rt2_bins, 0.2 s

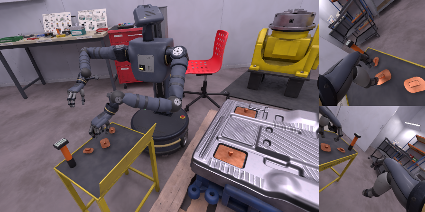R 502 -302 654, 40 10 -91, 90 15 41, 78, tips 15 0 124, 23 93 126, 6 93 125, -10 40 66, -22 39 60. L 625 -18 600, 9 -7 -99, -81 57 -12, 38, tips 15 -20 124, 24 -74 126, 7 -73 125, -10 -40 66, -21 -39 59. Base. Camera 1072 580 1174, -74 -39 -54, -42 90 -8

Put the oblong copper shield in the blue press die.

0 128 128 128 128 128 128 49 128 128 128 128 128 128 128 128 128 128 128 128 128 128 128 128 127 121 128 128 128 155 128 128 128 128 128 128 128 128 128 128 128 128 128 128 128 128 128 128
